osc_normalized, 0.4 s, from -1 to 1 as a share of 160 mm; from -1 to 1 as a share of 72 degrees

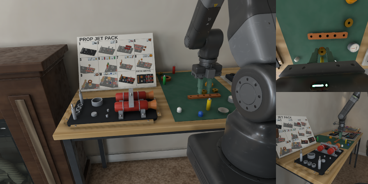R 437 -51 860, 0 -1 -100, -2 -100 1, 26. Camera -235 312 1229, 89 -9 -45, -13 -99 -4

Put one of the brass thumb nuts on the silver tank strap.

[0.012, 0.582, 0.120, 0.004, 0.003, -0.015, 1.00]
